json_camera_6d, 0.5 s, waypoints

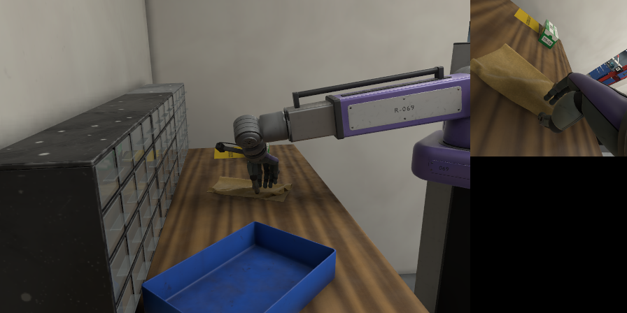R 72 89 1081, 6 94 33, 38 -33 86, 26, tips 15 27 122, 21 69 122, 4 68 122, -13 67 120, -28 69 107. Camera 423, -3 -96 -28
{"arm": {"position": [0.072, 0.089, 1.081], "rotation": [-0.921, -0.073, 0.382, 0.384, -0.326, 0.864], "gripper": 0.026, "thumb": [0.015, 0.027, 0.122], "index": [0.021, 0.069, 0.122], "middle": [0.004, 0.068, 0.122], "ring": [-0.013, 0.067, 0.120], "little": [-0.028, 0.069, 0.107]}}

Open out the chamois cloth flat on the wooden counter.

{"arm": {"position": [0.072, 0.090, 1.081], "rotation": [-0.921, -0.075, 0.383, 0.386, -0.324, 0.864], "gripper": 0.017, "thumb": [0.016, 0.032, 0.121], "index": [0.021, 0.067, 0.122], "middle": [0.004, 0.067, 0.122], "ring": [-0.013, 0.067, 0.120], "little": [-0.027, 0.069, 0.107]}}
